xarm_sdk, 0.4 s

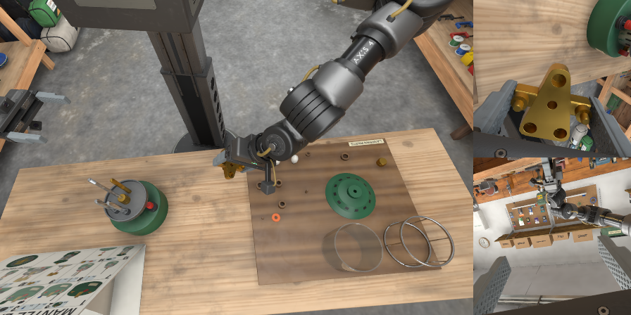R 427 -72 345, -1 100 0, -100 -1 1, 96. L 409 318 181, 0 -60 -80, 15 -79 59, 75. Base. Camera 651 413 735, -43 -13 -89, -17 98 -6
right.set_servo_cartesian([427.1, -72.0, 345.2, 66.2, 89.6, 156.6])
right.set_gripper_position(741)
left.set_servo_cartesian([409.4, 318.3, 181.1, 143.3, 5.1, 6.8])
left.set_gripper_position(583)
base.move(0.0, 0.0, 0.0)

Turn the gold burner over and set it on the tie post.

right.set_servo_cartesian([427.1, -72.5, 345.2, 58.4, 89.6, 148.8])
left.set_servo_cartesian([416.2, 204.5, 238.5, 124.4, 4.7, 3.4])
left.set_gripper_position(508)
